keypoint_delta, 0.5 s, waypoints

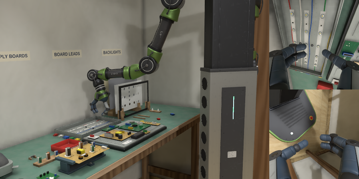R 567 665 1638, -67 74 2, -71 -65 28, 28, tips 0 -23 129, 12 22 131, -12 22 131. L -226 393 1649, -18 98 10, 82 20 -54, 40, tips 0 29 135, 12 -28 136, -12 -28 136. Base. Camera 1267, 0 15 99, 100 2 0

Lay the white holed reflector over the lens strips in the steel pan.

R500500500503503499496498502t500500500i500500500m500500500 L499500500572517454431483546t500546510i500453510m500454510 B500500500
